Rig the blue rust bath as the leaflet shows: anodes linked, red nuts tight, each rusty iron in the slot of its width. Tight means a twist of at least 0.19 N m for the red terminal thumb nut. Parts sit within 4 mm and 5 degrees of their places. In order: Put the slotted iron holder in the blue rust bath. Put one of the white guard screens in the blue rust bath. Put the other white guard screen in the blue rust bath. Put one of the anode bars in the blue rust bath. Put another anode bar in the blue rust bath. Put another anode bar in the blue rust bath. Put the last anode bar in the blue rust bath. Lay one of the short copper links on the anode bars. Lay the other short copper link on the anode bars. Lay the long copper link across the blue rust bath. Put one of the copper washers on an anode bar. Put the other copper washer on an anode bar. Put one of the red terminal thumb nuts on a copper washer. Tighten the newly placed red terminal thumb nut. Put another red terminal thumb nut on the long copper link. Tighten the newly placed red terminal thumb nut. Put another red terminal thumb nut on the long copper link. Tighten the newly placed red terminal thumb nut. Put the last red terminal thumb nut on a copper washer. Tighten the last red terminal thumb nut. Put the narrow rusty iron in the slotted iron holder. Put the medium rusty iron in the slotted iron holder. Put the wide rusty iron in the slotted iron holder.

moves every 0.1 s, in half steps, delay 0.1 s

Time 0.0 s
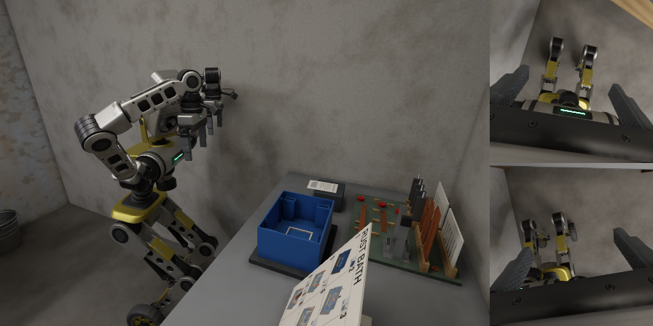C523 R460575447500600500477500403110e400550421 L468578522500600500477500403110e459542591

hold
R500498500 L500498500
R500490500e500490500 L500490500e500490500
R500480500e500480500 L500480500e500480500
R500472500e499470498 L500472500e500470500
R500464500e499464498 L500464500e500462500
R500456500e500458500 L500456500e500458500
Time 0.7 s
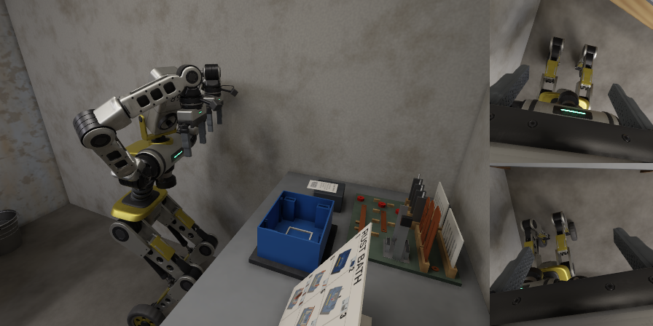C523 R460571447500600500477500403110e400546421 L468574522500600500477500403110e459538590

R500450500e501456504 L500450500e499458498
R500452500e501456504 L500452500e500460497
R500456500e500458500 L500456500e500460500
R500456500e500458500 L500458500e500458500
R500458500e500458500 L500458500e500458500
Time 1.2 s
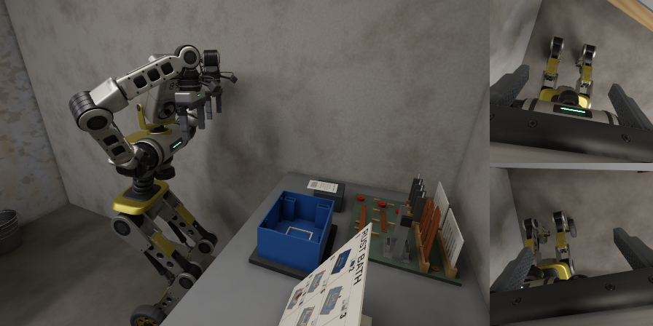C523 R460558447500600500477500403110e400534422 L468561522500600500477500403110e458527590

R500462500e500460500 L500460500e500458500
R500460500e500460500 L500460500e500460500
R500460500e500460500 L500460500e500460500
R500458500e500460500 L500458500e500460500
R500460500e500460500 L500460500e500460500
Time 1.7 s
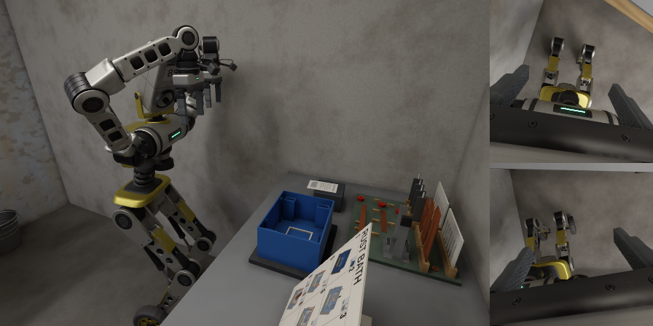C523 R460546447500600500477500403110e400523422 L468550522500600500477500403110e458515590

R500462500e500460500 L500462500e500460500
R500460500e500460500 L500460500e500460500
R500460500e500460500 L500460500e500460500
R500464500e499460498 L500464500e500460500
R500462500e499460498 L500464500e500460500
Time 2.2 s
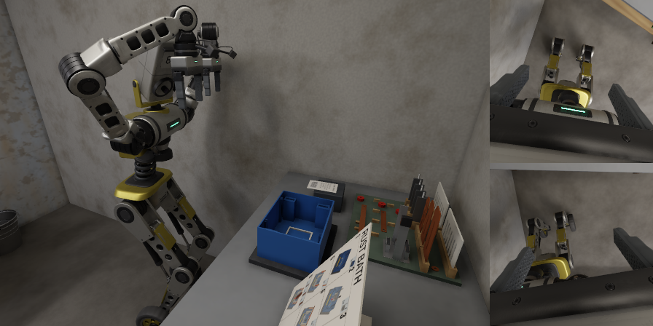C523 R460535447500600500477500403110e400512422 L468539522500600500477500403110e458505590

R500460500e500460500 L500460500e500460500
R500460500e500460500 L500458500e500460500
R500460500e500460500 L500458500e500460500
R500460500e500460500 L500460500e500460500
R500460500e500460500 L500462500e500460500
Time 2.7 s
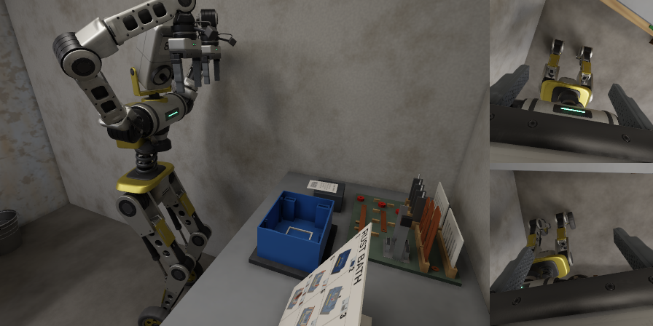C523 R460525447500600500477500403110e400501422 L468528522500600500477500403110e458493590

R500460500e500460500 L500460500e500460500
R500460500e500460500 L500460500e500460500
R500464500e500462497 L500464500e501460502
R500472500e498464494 L500474500e503460503
R500484500e499476496 L500482500e503472503
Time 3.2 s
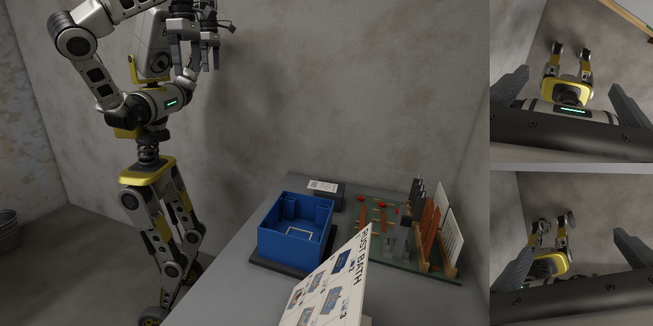C523 R460514447500600500477500403110e400490422 L468517522500600500477500403110e458483590

R500492500 Le500488500
hold
hold
L500498500
hold
hold
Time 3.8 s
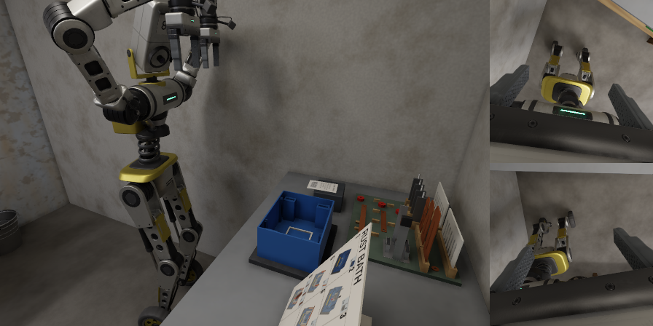C523 R460512447500600500477500403110e400487421 L468515522500600500477500403110e459479591

E503500
E507499
E508499
hold
hold
hold
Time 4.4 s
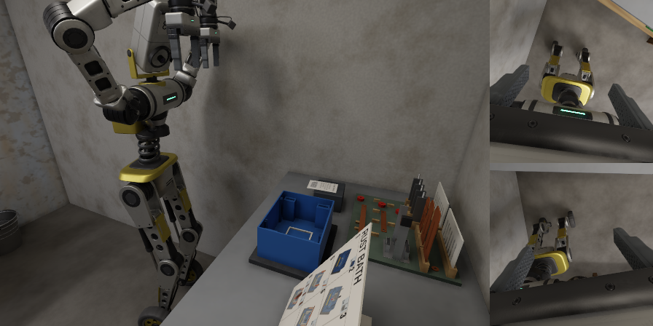C523 R460512447500600500477500403110e400487421 L468515522500600500477500403110e459479591

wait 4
E500495
E500483
E500463
E500440
E500417
E500395
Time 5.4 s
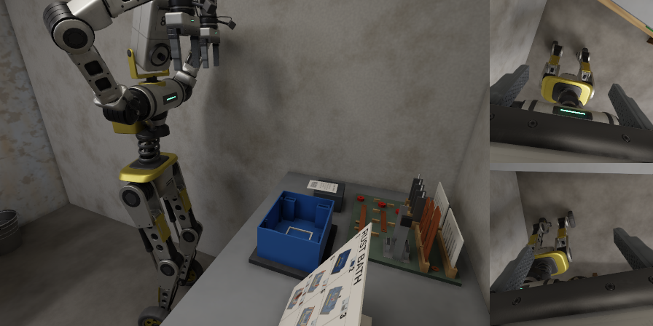C523 R460512447500600500477500403110e400487421 L468515522500600500477500403110e459479591

E522398
E573431
E622466
E657489
E674497
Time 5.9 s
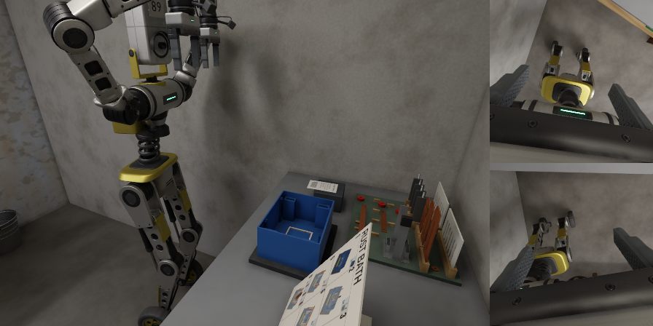C523 R460512447500600500477500403110e400487421 L468515522500600500477500403110e459479591

E681499
E683500
E682500
E677500
E621547
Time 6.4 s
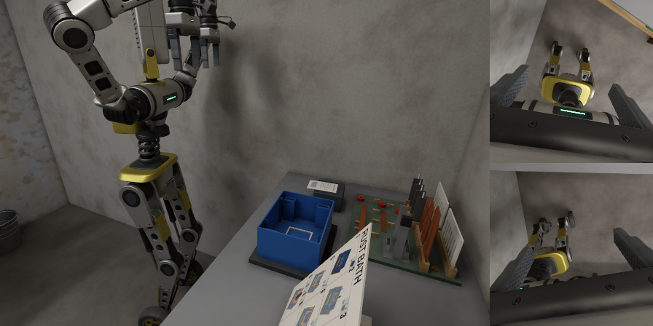C523 R460512447500600500477500403110e400487421 L468515522500600500477500403110e459479591

E566590
E523618
E507617
E502602
E501581
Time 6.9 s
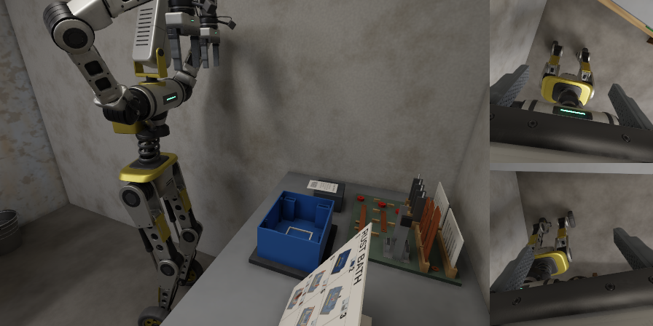C523 R460512447500600500477500403110e400487421 L468515522500600500477500403110e459479591

E500558
E500534
hold
hold
hold
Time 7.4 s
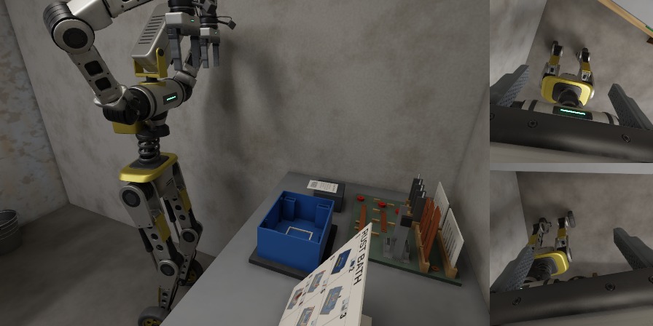C523 R460512447500600500477500403110e400487421 L468515522500600500477500403110e459479591

hold
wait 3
B506500494
B517500482
B531499468
B543498456
